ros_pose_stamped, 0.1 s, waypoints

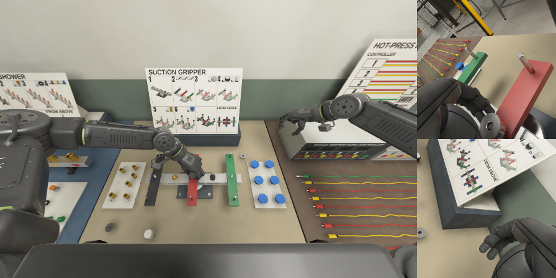R 508 -328 221, 0 0 -100, 77 64 0, 40, tips 13 13 105, 20 65 106, 5 65 105, -9 34 55, -18 33 50. L 359 61 119, 1 1 -100, 36 93 2, 28, tips 15 -20 104, 20 -61 105, 5 -60 105, -8 -33 50, -18 -33 45. Base. Head 0 52. Camera 129 -1 650, 61 0 -79, 0 -100 0
right_pose: {position: {x: 0.5083, y: -0.3283, z: 0.2214}, orientation: {x: -0.422, y: -0.906, z: -0.001, w: 0.003}}
right_gripper: {position: 0.0398}
right_thumb: {thumb_x: 0.0126, thumb_y: 0.0128, thumb_z: 0.1045}
right_index: {index_x: 0.0201, index_y: 0.0655, index_z: 0.1055}
right_middle: {middle_x: 0.0055, middle_y: 0.0650, middle_z: 0.1049}
right_ring: {ring_x: -0.0085, ring_y: 0.0342, ring_z: 0.0554}
right_little: {little_x: -0.0177, little_y: 0.0333, little_z: 0.0499}
left_pose: {position: {x: 0.3592, y: 0.0614, z: 0.1190}, orientation: {x: 0.185, y: 0.983, z: 0.007, w: 0.005}}
left_gripper: {position: 0.0276}
left_thumb: {thumb_x: 0.0150, thumb_y: -0.0202, thumb_z: 0.1044}
left_index: {index_x: 0.0201, index_y: -0.0608, index_z: 0.1050}
left_middle: {middle_x: 0.0053, middle_y: -0.0601, middle_z: 0.1048}
left_ring: {ring_x: -0.0082, ring_y: -0.0333, ring_z: 0.0495}
left_little: {little_x: -0.0181, little_y: -0.0333, little_z: 0.0447}
base: {forward: 0.0000, left: 0.0000, turn_left: 0.000}
head: {pan: -0.002, tilt: 0.909}

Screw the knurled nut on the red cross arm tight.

right_pose: {position: {x: 0.5086, y: -0.3284, z: 0.2214}, orientation: {x: -0.419, y: -0.908, z: 0.001, w: 0.001}}
right_index: {index_x: 0.0201, index_y: 0.0656, index_z: 0.1055}
right_middle: {middle_x: 0.0054, middle_y: 0.0651, middle_z: 0.1049}
right_ring: {ring_x: -0.0086, ring_y: 0.0344, ring_z: 0.0555}
right_little: {little_x: -0.0174, little_y: 0.0333, little_z: 0.0501}
left_pose: {position: {x: 0.3574, y: 0.0598, z: 0.1198}, orientation: {x: -0.072, y: 0.997, z: 0.001, w: 0.000}}
left_gripper: {position: 0.0295}
left_thumb: {thumb_x: 0.0148, thumb_y: -0.0194, thumb_z: 0.1043}
left_index: {index_x: 0.0200, index_y: -0.0615, index_z: 0.1050}
left_middle: {middle_x: 0.0052, middle_y: -0.0613, middle_z: 0.1046}
left_ring: {ring_x: -0.0082, ring_y: -0.0341, ring_z: 0.0486}
left_little: {little_x: -0.0179, little_y: -0.0333, little_z: 0.0448}
base: {forward: 0.0001, left: 0.0002, turn_left: 0.000}
head: {pan: 0.001, tilt: 0.907}
